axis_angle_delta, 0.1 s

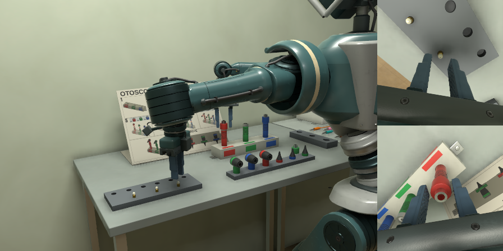R 498 124 926, 0 -1 -100, 53 85 -1, 36. L 299 415 860, 0 0 -100, 62 -79 1, 26. Base. Camera -587 796 1248, 87 -42 -24, -44 -89 -5

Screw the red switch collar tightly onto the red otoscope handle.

right position: 0.0 0.0 0.0; rotation: 0.00 0.01 1.00 28.8
left position: 0.0 0.0 0.0
base: 0.0 0.0 0.0
